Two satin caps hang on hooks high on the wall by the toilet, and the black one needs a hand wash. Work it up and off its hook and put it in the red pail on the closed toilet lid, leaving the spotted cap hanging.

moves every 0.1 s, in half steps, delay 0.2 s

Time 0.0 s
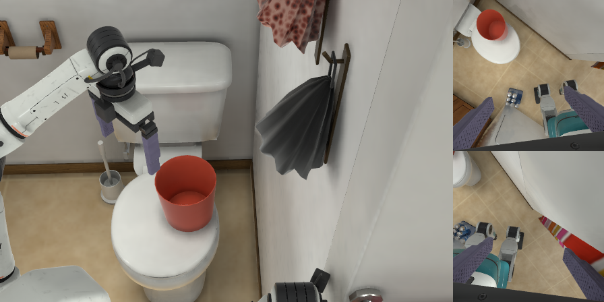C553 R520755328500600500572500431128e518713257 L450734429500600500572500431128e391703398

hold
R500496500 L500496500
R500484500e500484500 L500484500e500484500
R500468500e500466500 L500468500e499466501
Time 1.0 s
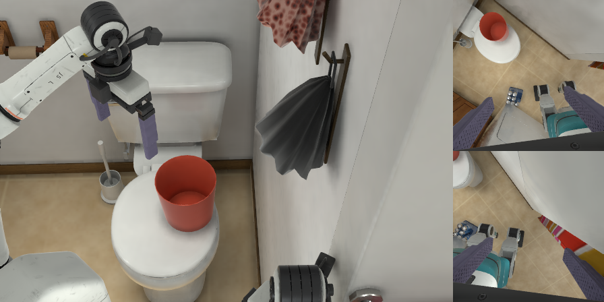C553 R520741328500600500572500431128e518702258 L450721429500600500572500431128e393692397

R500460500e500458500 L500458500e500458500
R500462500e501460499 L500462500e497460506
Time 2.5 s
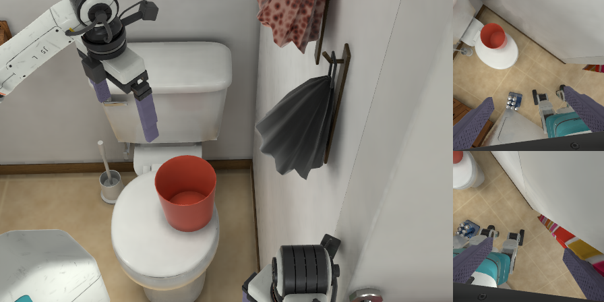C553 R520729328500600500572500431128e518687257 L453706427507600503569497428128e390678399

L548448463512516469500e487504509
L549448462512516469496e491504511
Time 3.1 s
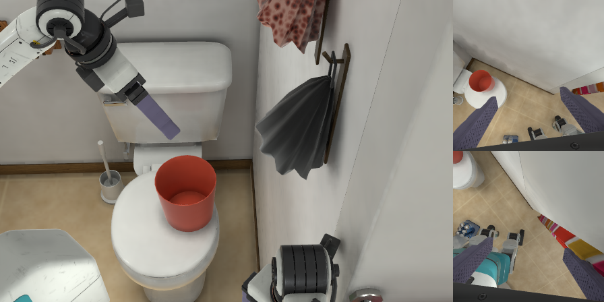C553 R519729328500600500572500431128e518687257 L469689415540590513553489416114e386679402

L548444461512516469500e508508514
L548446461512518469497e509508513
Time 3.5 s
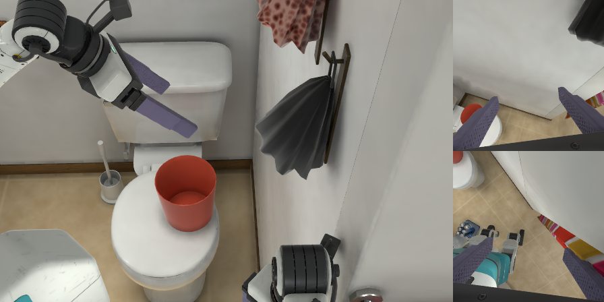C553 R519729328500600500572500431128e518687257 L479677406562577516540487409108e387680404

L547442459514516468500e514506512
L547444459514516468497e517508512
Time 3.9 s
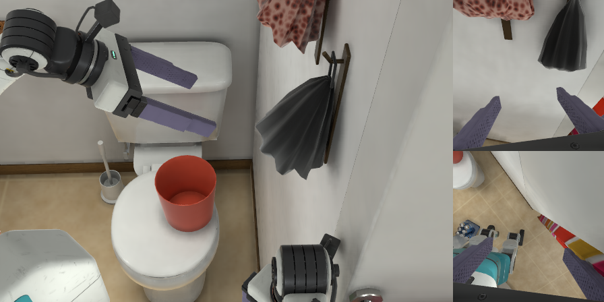C553 R519729328500600500572500431128e518687257 L490665397580559514525490404102e390682407

L541444459514516471500
L537452463512514472500
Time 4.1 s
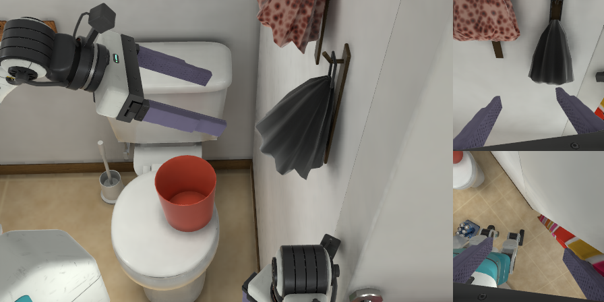C553 R520729328500600500572500431128e518687257 L493660394585551513520491402099e392683407

L529462470509512478500
L522472480506508483500
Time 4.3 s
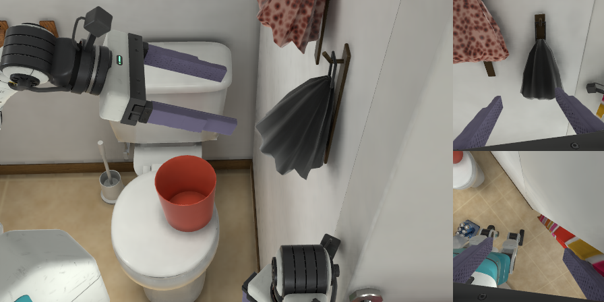C553 R519729328500600500572500431128e518687257 L499653389592538509511495401096e393682407

L512482489505504490500
hold
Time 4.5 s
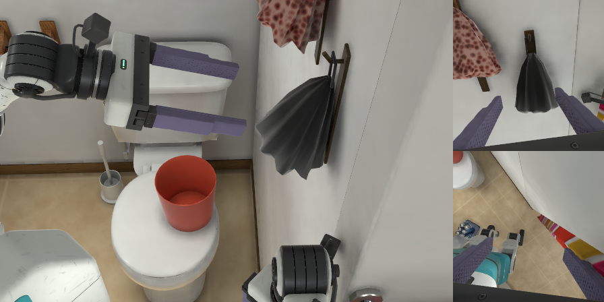C553 R520729328500600500572500431128e518687257 L503648385595530506506498400096e394683408

hold
L500500500
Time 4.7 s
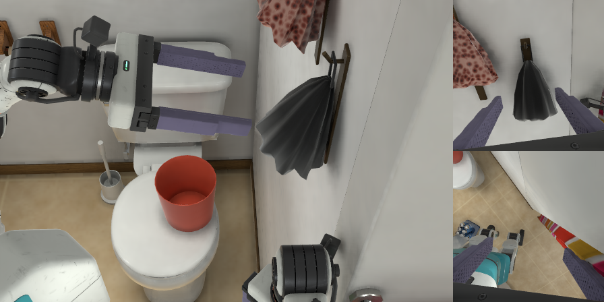C553 R520729328500600500572500431128e518687257 L504646384596526505505500400096e395683408

hold
L516502499
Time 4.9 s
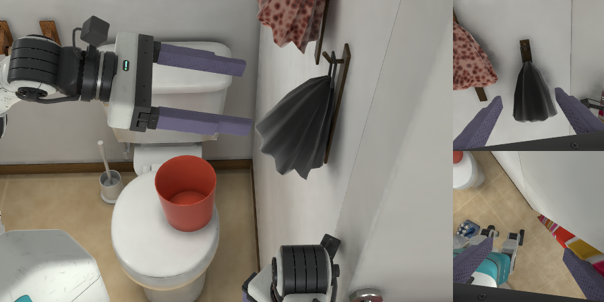C553 R519729328500600500572500431128e518687257 L504646383597526505505500400096e395683408

L535502500
L558502498
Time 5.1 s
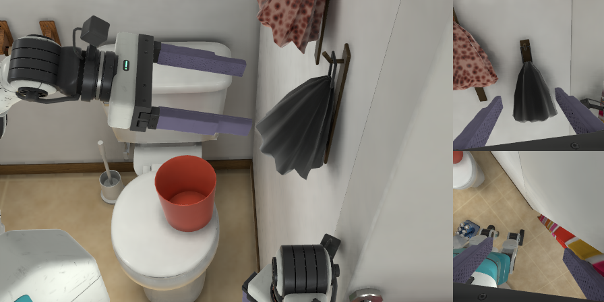C553 R519729328500600500572500431128e518687257 L504646383597526504505500400096e395683408

L575502498500500500496
L577504497
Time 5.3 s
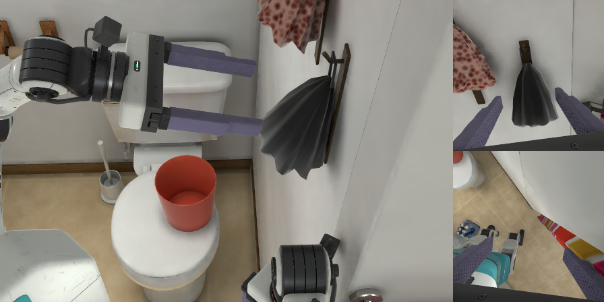C553 R519729328500600500572500431128e518687257 L509646383597526504505500400096e397683407

L569502498
L555500501
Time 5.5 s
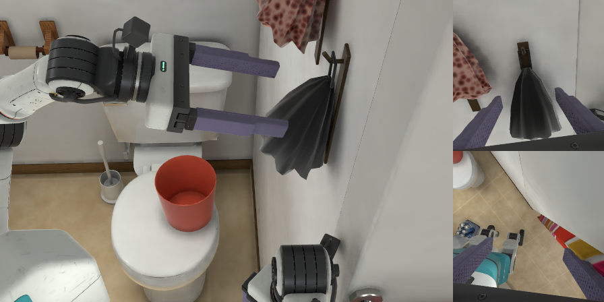C553 R520729328500600500572500431128e518687257 L518646383596526504504500400096e404682404

L542498502
L531500501
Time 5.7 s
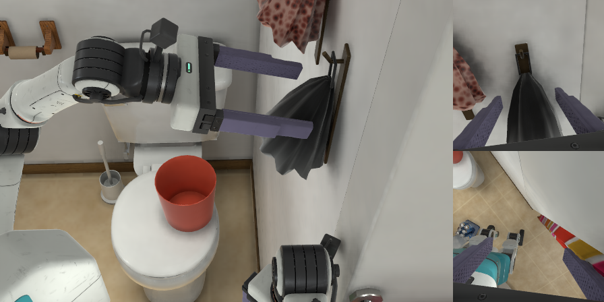C553 R520729328500600500572500431128e518687257 L523647383596526504504500400096e410682401

L521500502499500499496
L511500500
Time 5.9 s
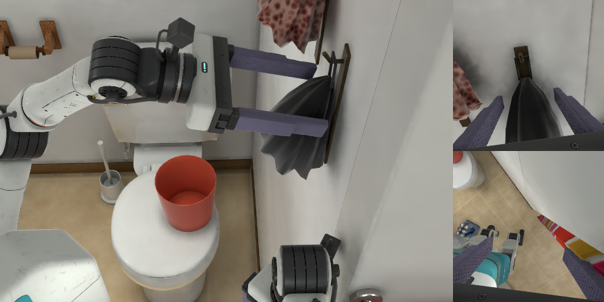C553 R520729328500600500572500431128e518687257 L529647383596526504504500400092e414682399

L503498500500500500496
hold
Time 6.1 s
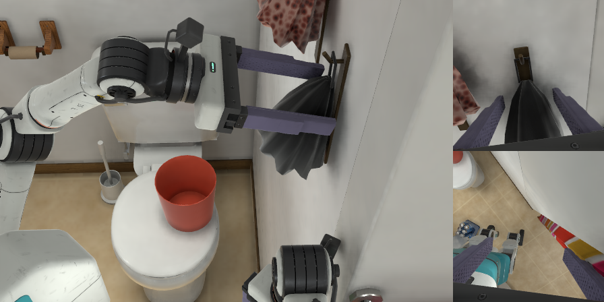C553 R520729328500600500572500431128e518687257 L531647383597526504504499400088e416683398

L499500499500500500496
hold
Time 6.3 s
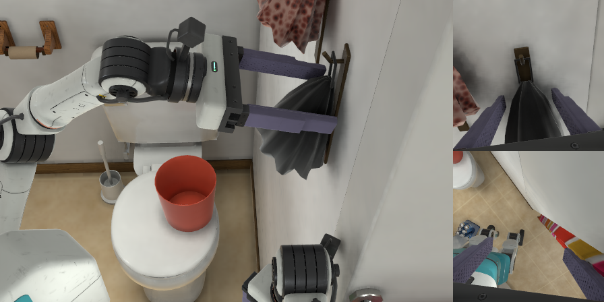C553 R519729328500600500572500431128e518687257 L531647383596526504504500400084e416683398

L500500500500500500496
hold
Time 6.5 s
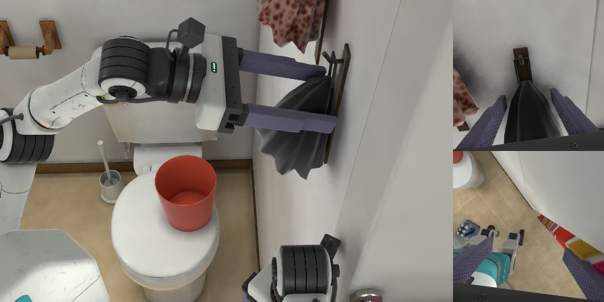C553 R520729328500600500572500431128e518687257 L531647383596526504504500400080e416683398

L500500500500500500496
hold
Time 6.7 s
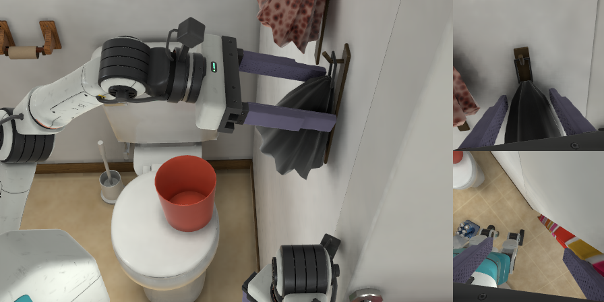C553 R519729328500600500572500431128e518687257 L531647383596526504504500400076e416683398

L500500500500500500496
L500500500
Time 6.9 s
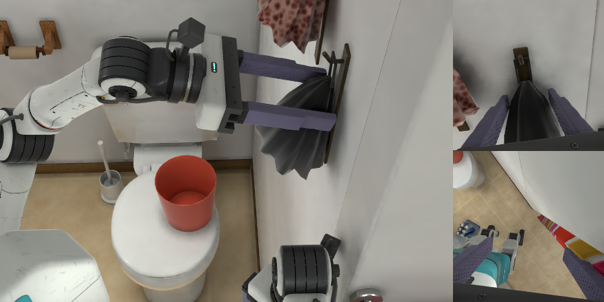C553 R520729328500600500572500431128e518687257 L531647383596526504504500400072e416683398

L500500500500500500496
hold
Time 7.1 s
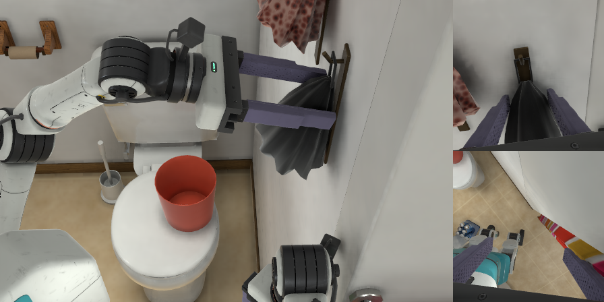C553 R519729328500600500572500431128e518687257 L531647383596526504504500400068e416683398

L500500500500500500496
hold
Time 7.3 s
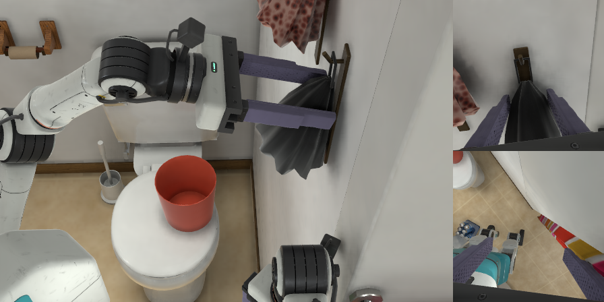C553 R520729328500600500572500431128e518687257 L531647383596526504504500400066e416683398

L500490500500500500496
L497480500500500500505
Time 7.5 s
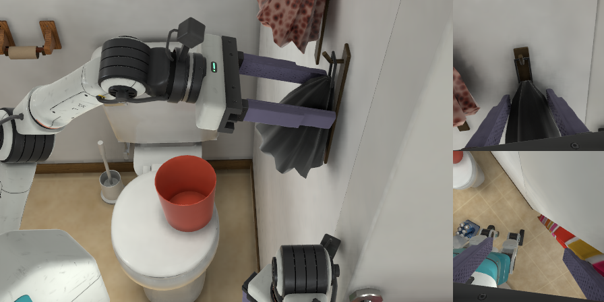C553 R519729328500600500572500431128e518687257 L531647383596526504504500400065e416683398

L492474500
L486474499501500499505
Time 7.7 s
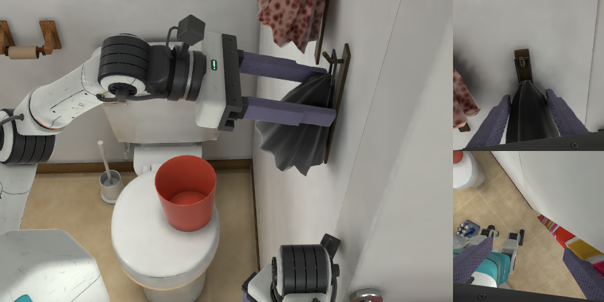C553 R519729328500600500572500431128e518687257 L531645383596526504504500400063e417683397

L475482499
L460490499500500500505
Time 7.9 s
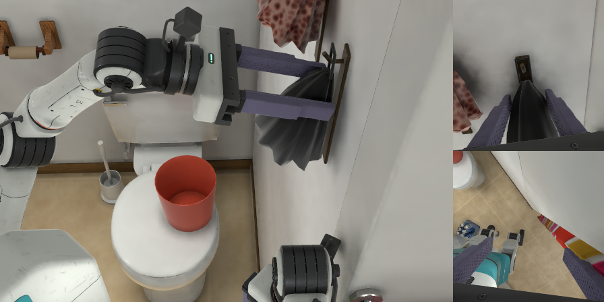C553 R520729328500600500572500431128e518687257 L530643383596526504504500400061e418682395

L443498498
L429506497500500500505
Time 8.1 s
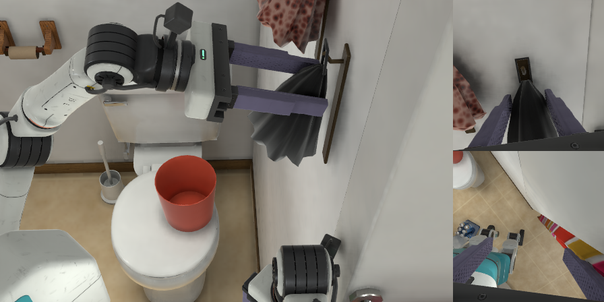C553 R520729328500600500572500431128e518687257 L527641383597526504504500400059e416681394

L425512499e431500537
L427514497499500501505
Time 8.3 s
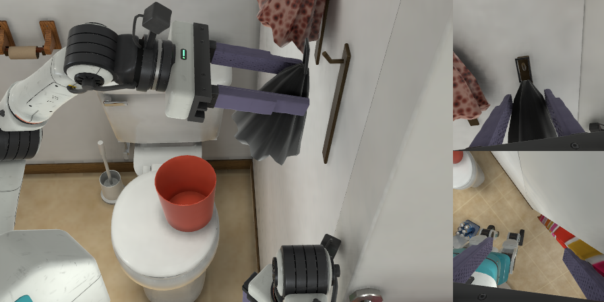C553 R520729328500600500572500431128e518687257 L520641383597525504504500400058e412681397

L439512496
L456510497500502503505
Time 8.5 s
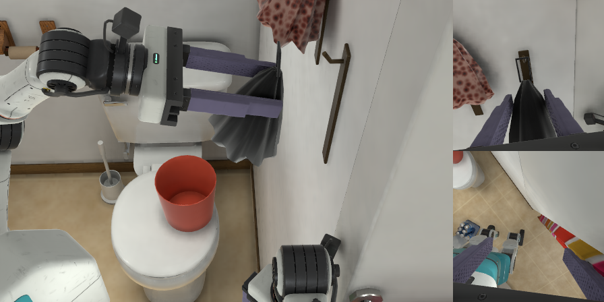C553 R519729328500600500572500431128e518687257 L512642383597525505505500400056e404681402

L476506498
L492502500500500500505
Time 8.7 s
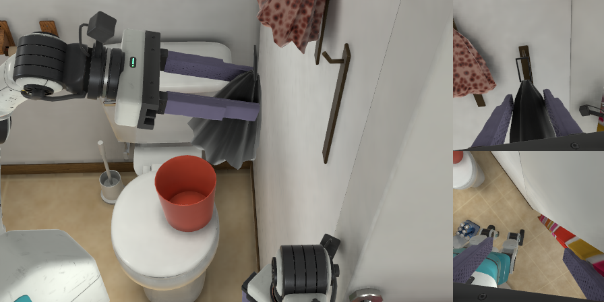C553 R519729328500600500572500431128e518687257 L506643382597525504505500400054e398681405

L500500500
L501500499500500500505
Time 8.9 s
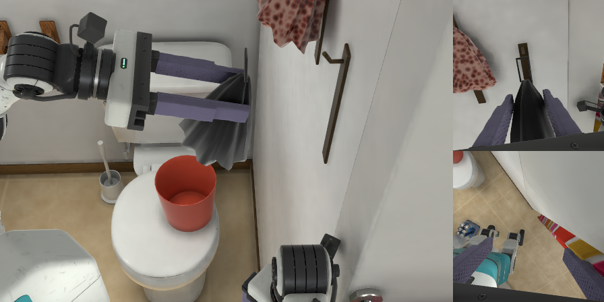C553 R519729328500600500572500431128e518687257 L504644382597526504504500400053e395682406

hold
L500500500500500500505 E512511
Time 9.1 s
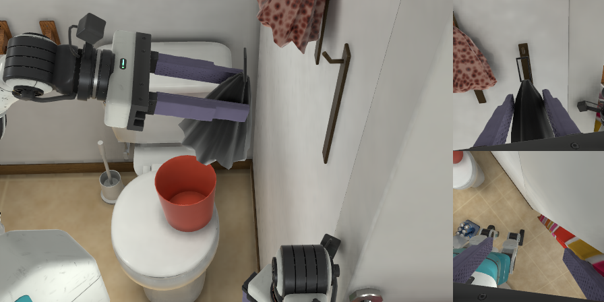C553 R519729328500600500572500431128e518687257 L504644382597525504504500400051e395682406

E539535
L501500501500500500505 E572564
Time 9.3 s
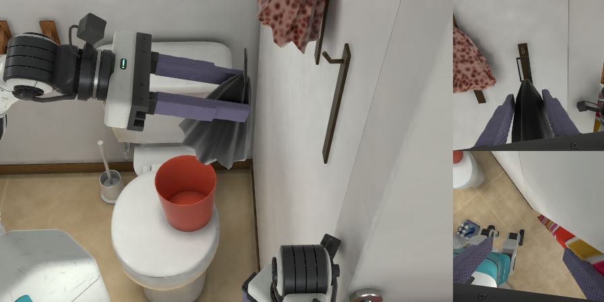C553 R520729328500600500572500431128e518687257 L504644382597526504504500400049e395682406

E596586
L500500500500500500505 E602592
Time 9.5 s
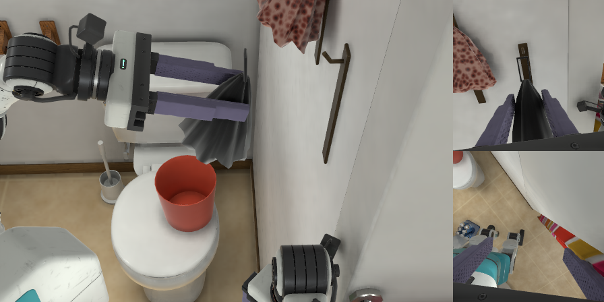C553 R519729328500600500572500431128e518687257 L504644382597526504504500400048e395682406

E587578
L498500501500500500505 E556550
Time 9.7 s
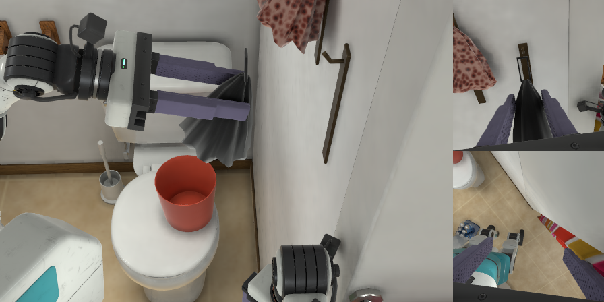C553 R520729328500600500572500431128e518687257 L504644382597526504504500400047e395682406

hold
L500500500500500500505
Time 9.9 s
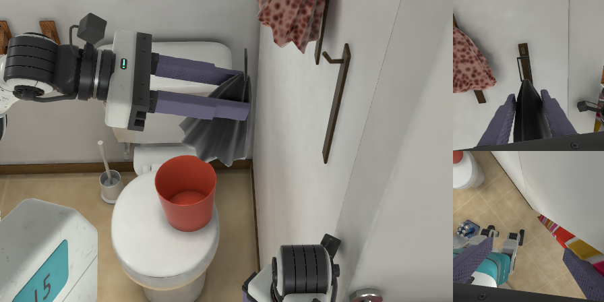C553 R520729328500600500572500431128e518687257 L504644382597526504504500400045e395682406

hold
hold
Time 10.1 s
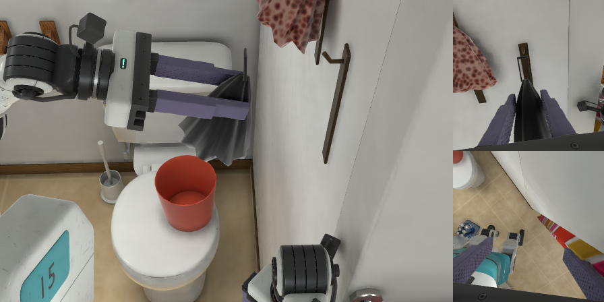C553 R519729328500600500572500431128e518687257 L504644382597526504504500400044e395682406

L500500500500500500505
hold
L498502500
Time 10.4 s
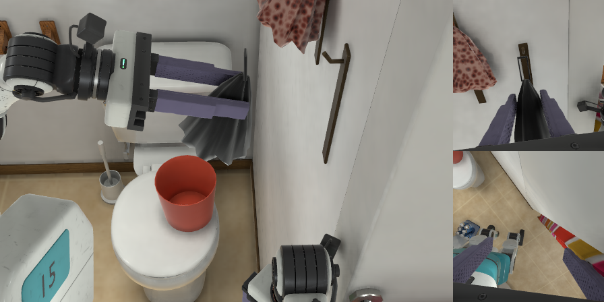C553 R519729328500600500572500431128e518687257 L504644382597526504504500400042e395682406

R496500499 L482514503500496502505
R491500498 L465528509499490504500
R485500497 L449544522497484507500
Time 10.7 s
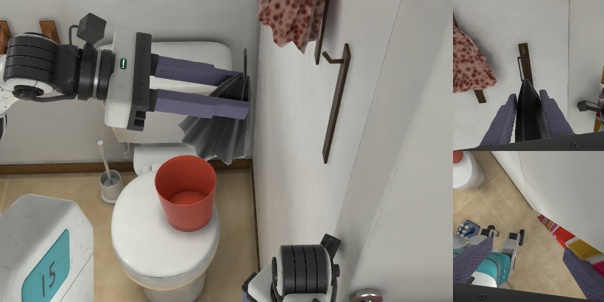C553 R520729328500600500572500431128e518687257 L504644382597526504504500400041e395682406

R480500494 L445560539496482509505
R476500492 L453572560494480509500
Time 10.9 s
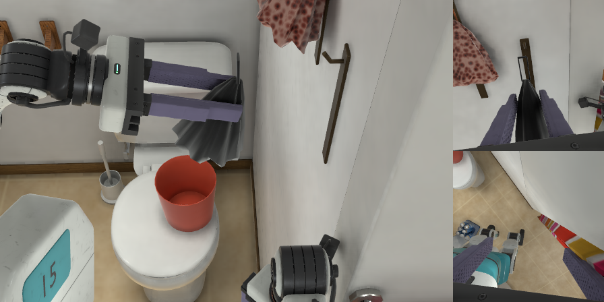C553 R519729328500600500572500431128e518687257 L500647383596527507508500400040e391683408

R474500493 L466576576494480509500e451528532
R474500493 L480574585496482509500e459532532
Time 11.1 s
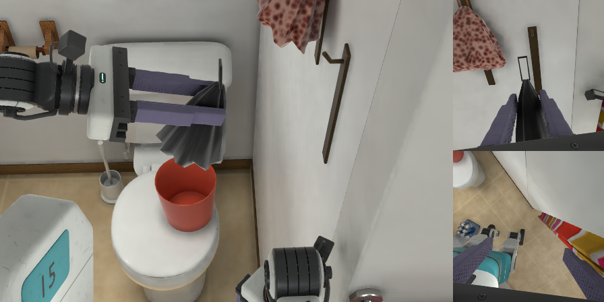C553 R517729327500600500572500431128e517687256 L495651385595528512513499401040e385685410

R474500493 L486572586497484507505e468534533
R476500492 L489572588495484507500
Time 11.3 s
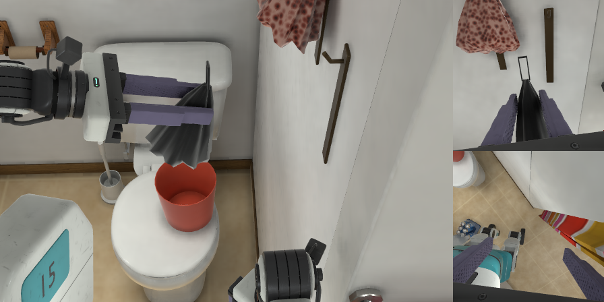C553 R514729326500600500572500431128e516687255 L490662395592532520522497403039e380688414

R478500492 L489570590495484507500
R485500495 L487570590497484507500
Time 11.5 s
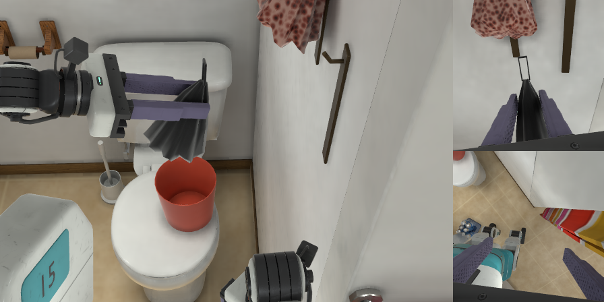C553 R511729325500600500572500431128e515686254 L488670405590535525528496404038e376692418

R491500498 L489570588497484507500
R496500499 L489570588495482507500
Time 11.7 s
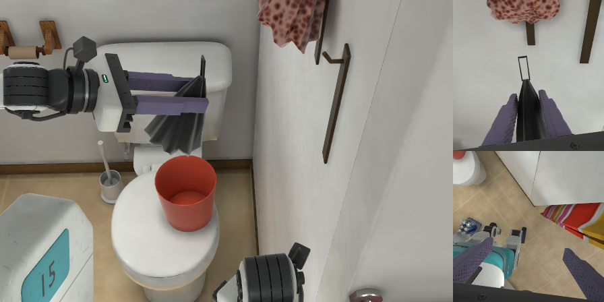C553 R508729324500600500572500431128e514686253 L487677414588537530534495406038e373696422

L489570588495482507500e479532516
L487570588497484507500e478532514
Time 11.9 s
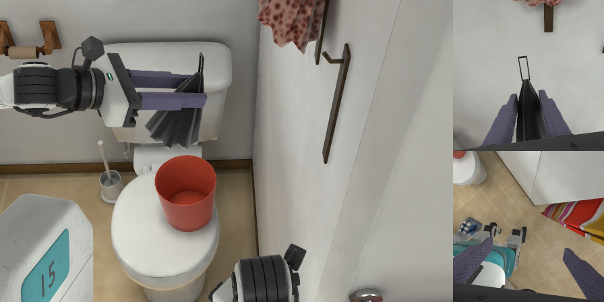C553 R507729324500600500572500431128e514686253 L486685424585539535540495408038e371701425

L487570588497484507500
L487568588495484507500
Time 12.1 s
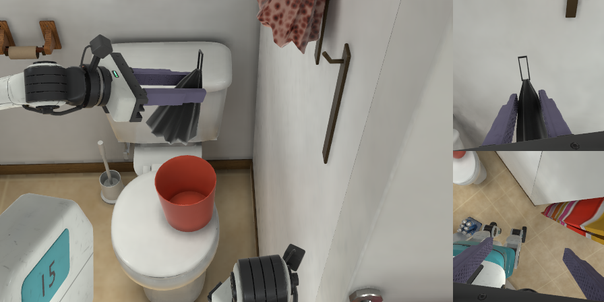C553 R507729324500600500572500431128e514686253 L485693434582542540546494411038e369704426

R500500500 L489570588495484505500
L487570588497484505500
